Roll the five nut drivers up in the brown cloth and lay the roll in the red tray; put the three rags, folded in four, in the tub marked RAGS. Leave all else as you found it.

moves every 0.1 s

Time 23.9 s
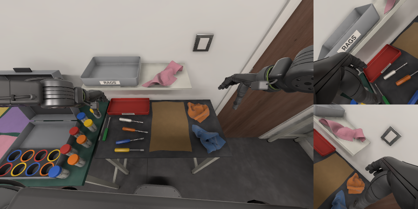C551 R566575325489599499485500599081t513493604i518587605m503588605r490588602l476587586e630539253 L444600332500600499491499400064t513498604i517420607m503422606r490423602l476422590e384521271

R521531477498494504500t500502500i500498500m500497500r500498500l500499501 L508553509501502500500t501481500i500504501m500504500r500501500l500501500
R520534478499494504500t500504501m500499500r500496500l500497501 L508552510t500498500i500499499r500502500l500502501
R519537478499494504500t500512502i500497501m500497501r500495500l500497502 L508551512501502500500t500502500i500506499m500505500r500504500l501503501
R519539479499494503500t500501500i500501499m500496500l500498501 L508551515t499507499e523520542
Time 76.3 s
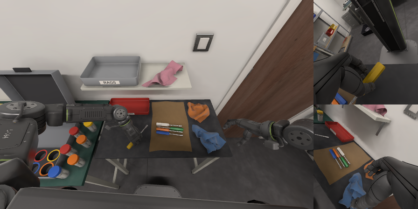C551 R582615308478597491466501594064t513501604i518578605m503578605r490578602l476579590e630557224 L471655317497600506430493571015t514475604i517446605m504448605r490452602l476451592e403573301

L520496507498479498500
L520496507498479498500t499483494m500506498r500503499
L520497507499479498500
L520497507499479498500
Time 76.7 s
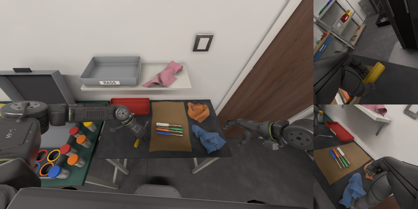C551 R582615308478597491466501594064t513501604i518578605m503578605r490578602l476579590e630557224 L478654320498600503414496550015t514475604i517446605m503448606r490452602l476451592e405574302

L520498507499479498500
L520498507499479498500
L520498506499479498500e506498506
L520499506499479498500e507497507
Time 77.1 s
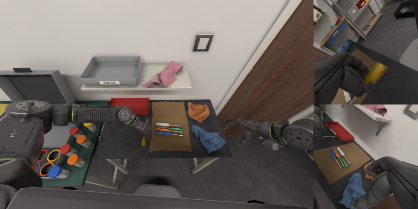C551 R582615308478597491466501594064t513501604i518578605m503578605r490578602l476579590e630557224 L486654323499600501403498526015t513475604i517446605m503448606r490452602l476451592e407574303

L520499506500479498500e508497507
L520499506502479498500e509497507
L522500505503479498500e511500507
L524500505503479497500
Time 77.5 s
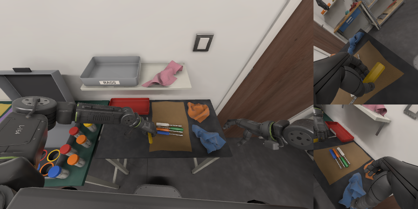C551 R582615308478597491466501594064t513501604i518578605m503578605r490578602l476579590e630557224 L493654325500600502400500503015t513475604i517446605m503448606r490452602l476451592e410573306

L526500505503480497500
L527501506504480497500
L528501507504479498500
L528502507504478498500
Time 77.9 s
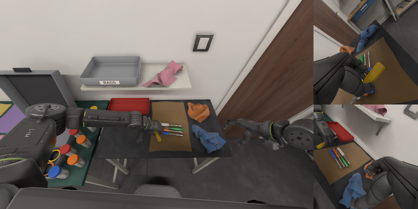C551 R582615308478597491466501594064t513501604i518578605m503578605r490578602l476579590e630557224 L504654328502600506403504475015t513475604i517446605m503448606r490452602l476451592e414582304

L528502507504478498500
L528503508504478498500t498484495r500504498
L528503508504478498500
L527503507504478498500
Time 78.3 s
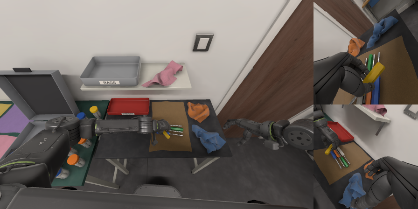C551 R582615308478597491466501594064t513501604i518578605m503578605r490578602l476579590e630557224 L514655331502599510413507451016t513475604i517446605m503448606r489452602l476451592e422594300

L526503506504478498500
L525504506504478498500
L524504505504479498500e534523489
L522504505504479498500e535520489
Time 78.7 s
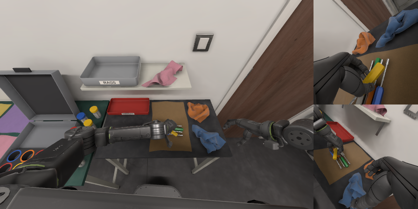C551 R582615308478597491466501594064t513501604i518578605m503578605r490578602l476579590e630557224 L524657334502599514430511430016t513476604i517446605m503449606r489452602l476451592e433604296

L520505504504479498500e535518488
L518505504504478498500r501502499e535517487
L515506503504478498500
L512506503504479499500
